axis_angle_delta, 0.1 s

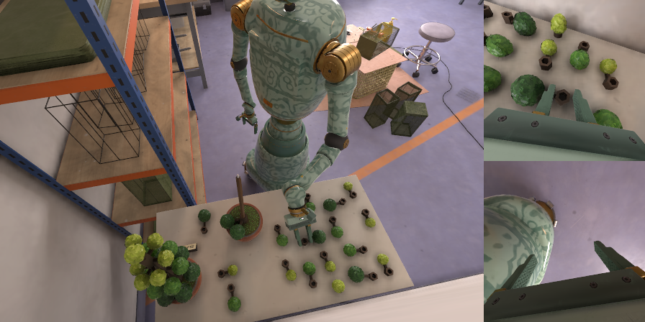R 27 -284 422, 0 1 -100, -1 -100 -1, 110. L 434 518 725, 29 67 -68, 92 -40 -1, 35. Base. Camera 761 595 1715, -33 -45 -83, -76 65 -5

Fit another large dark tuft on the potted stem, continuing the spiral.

right position: 0.0 0.0 0.0
left position: 0.0 0.0 0.1; gripper: 1.8
base: 0.0 0.0 0.0
